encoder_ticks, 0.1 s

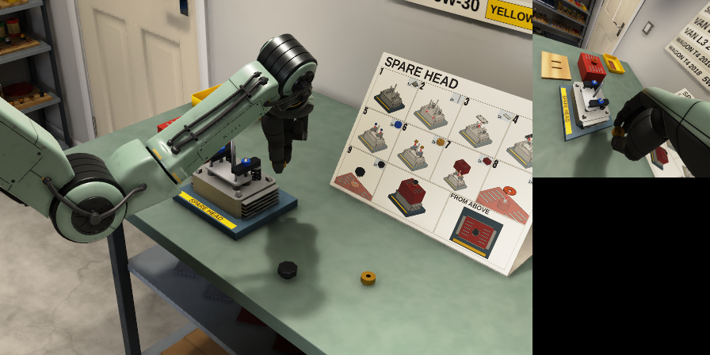R joints 25 31 88 30 -95 -48, 678 -160 177, 0 -1 -100, 85 52 0, 16, tips 20 39 147, 31 75 149, 8 74 149, -14 51 68. Torso joints 752. Base. Camera -167 -759 785, 68 51 -53, 59 -80 0
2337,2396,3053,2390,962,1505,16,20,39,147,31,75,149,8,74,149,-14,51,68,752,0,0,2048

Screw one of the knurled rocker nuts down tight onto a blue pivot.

2286,2411,3061,2388,947,1533,1,22,59,140,29,63,145,7,65,145,-14,51,68,752,0,0,2048
